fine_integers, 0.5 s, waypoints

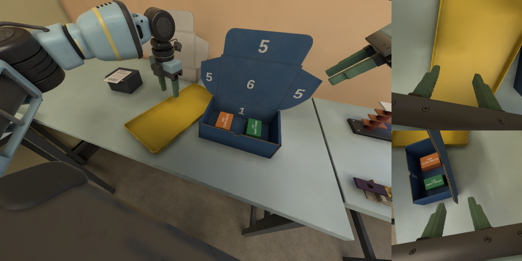R 676 -183 220, 3 57 -82, 100 -6 -1, 40. L 612 297 95, 0 0 -100, -31 -95 0, 60. Base. Head 22 49. Camera 220 29 393, 61 24 -76, 37 -93 0
67554,-18320,21951,-19333,-18211,-6009,4020,61209,29668,9460,-31030,4887,73,5956,0,0,0,3823,8587

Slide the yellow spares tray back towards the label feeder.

67549,-18318,21945,-19330,-18209,-6005,4020,61417,31909,2007,-31067,4566,40,5956,10,-4,2,3798,8583
